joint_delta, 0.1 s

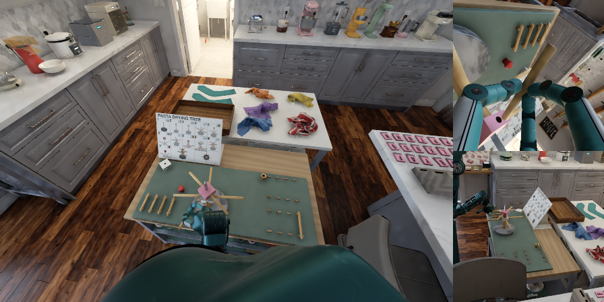R joints 33 -16 137 9 -106 -53, 377 -61 215, 78 26 -57, 50 31 81, 6, tips 0 -18 152, 6 4 148, -7 4 148. Torso joints 736. Base. Head -35 50. Camera 93 -44 896, 52 -37 -77, -57 -82 0

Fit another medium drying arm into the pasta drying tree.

R483502472531542621494t500516492i489493493m510494494 B500500500
